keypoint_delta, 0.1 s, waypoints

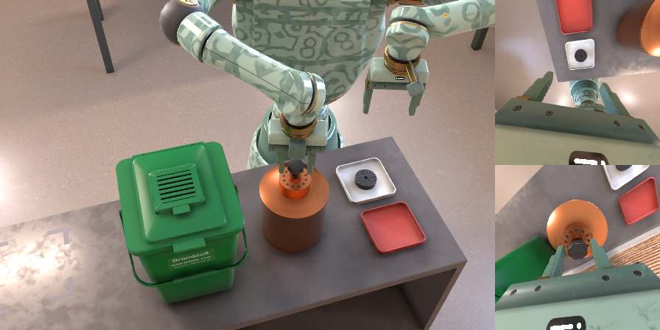R 82 900 733, 1 100 1, 100 -1 -7, 47. L 290 868 869, -1 100 0, -100 -1 7, 88. Base. Camera 1131, -2 77 64, 100 2 0

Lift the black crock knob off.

R499500500518499540485500462 L499500500501500500502498501 B499500501
